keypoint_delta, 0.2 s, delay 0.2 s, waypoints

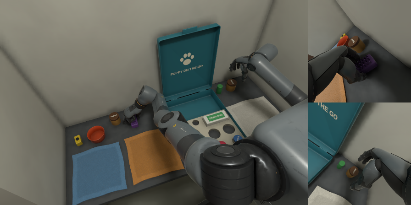R 390 751 806, 0 100 -1, -31 1 95, 80, tips 17 -2 124, 28 94 125, 6 95 125, -17 95 121. L -199 909 652, 1 100 -1, 97 -1 24, 34, tips 17 -21 123, 26 -71 125, 6 -71 124, -13 -41 58. Base. Camera 930, -7 76 64, 100 9 0

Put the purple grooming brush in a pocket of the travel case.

R499500499501500505501499496t500500500i500500500m500500500r500500500 L499449495487501498515501504t501490498i500506499m500506498r500499498
